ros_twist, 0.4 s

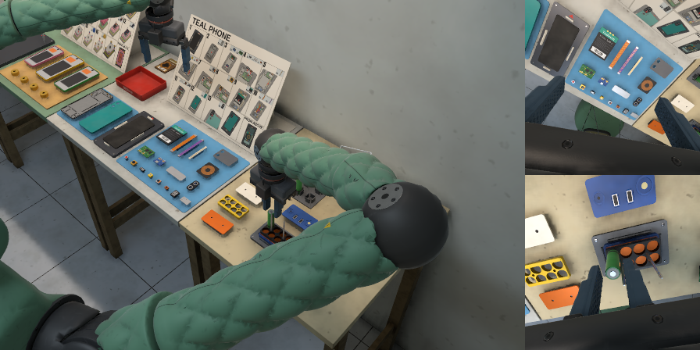R 620 -341 896, 0 0 -100, -36 -93 0, 27. L 846 57 1096, 0 0 -100, 0 -100 0, 110. Camera -188 -636 1882, 66 26 -71, 37 -93 0

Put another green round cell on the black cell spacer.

right_twist: {linear: {x: -0.001, y: 0.002, z: 0.007}, angular: {x: 0.00, y: 0.00, z: 0.00}}
right_gripper: {position: 0.032}
left_twist: {linear: {x: 0.000, y: 0.000, z: 0.000}, angular: {x: 0.00, y: 0.00, z: 0.00}}
left_gripper: {position: 0.110}
